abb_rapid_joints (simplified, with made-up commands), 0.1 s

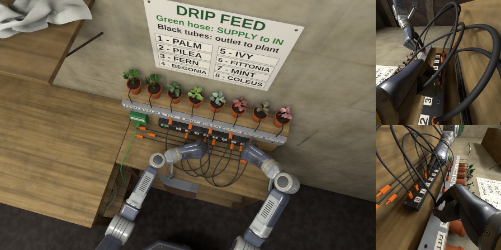R joints 14 58 2 56 51 -78 -122, 731 -227 953, 82 3 -57, -4 100 0, 1, tips 15 37 124, 16 59 124, 7 45 63, -10 43 56, -22 42 51. L joints -3 45 -12 45 86 -43 -132, 723 -32 843, 81 -31 -49, 10 91 -41, 1, tips 15 -36 124, 16 -59 125, 7 -45 63, -10 -43 56, -22 -41 51. Torso joints 498. Base. Camera 345 -47 1985, 36 9 -93, 25 -97 1
T_ROB_R: MoveAbsJ [14.4,58.4,2.3,56.2,50.7,-78.5,-121.6], v10, fine, tool0;
T_ROB_R: g_MoveTo 0.6;
T_ROB_R: Set_thumb [15.4,36.7,123.8];
T_ROB_R: Set_index [15.7,59.3,124.5];
T_ROB_R: Set_middle [6.7,45.3,63.1];
T_ROB_R: Set_ring [-10.4,42.9,55.7];
T_ROB_R: Set_little [-22.0,42.2,51.1];
T_ROB_L: MoveAbsJ [-3.0,45.2,-12.2,45.4,86.4,-42.6,-132.5], v10, fine, tool0;
T_ROB_L: g_MoveTo 0.7;
T_ROB_L: Set_thumb [15.4,-36.4,123.9];
T_ROB_L: Set_index [16.4,-58.8,125.2];
T_ROB_L: Set_middle [6.8,-45.3,62.6];
T_ROB_L: Set_ring [-10.5,-42.8,56.2];
T_ROB_L: Set_little [-21.9,-41.4,51.2];
Set_torso [497.6];
Set_base [0.0,0.0,0.0];

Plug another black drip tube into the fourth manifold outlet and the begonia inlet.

T_ROB_R: MoveAbsJ [14.3,59.1,2.3,55.0,50.7,-78.0,-122.0], v50, fine, tool0;
T_ROB_R: g_MoveTo 0.0;
T_ROB_R: Set_thumb [17.8,51.5,118.7];
T_ROB_R: Set_index [17.7,45.4,118.9];
T_ROB_R: Set_ring [-10.7,42.3,55.9];
T_ROB_R: Set_little [-21.6,42.1,51.3];
T_ROB_L: MoveAbsJ [-3.1,46.1,-11.8,43.9,86.9,-42.8,-133.2], v60, fine, tool0;
T_ROB_L: g_MoveTo 0.5;
T_ROB_L: Set_thumb [17.8,-52.1,118.0];
T_ROB_L: Set_index [18.7,-43.6,119.2];
T_ROB_L: Set_middle [6.7,-45.4,62.6];
T_ROB_L: Set_ring [-9.8,-42.2,55.7];
T_ROB_L: Set_little [-21.2,-40.8,51.3];
Set_base [-0.2,0.0,0.0];
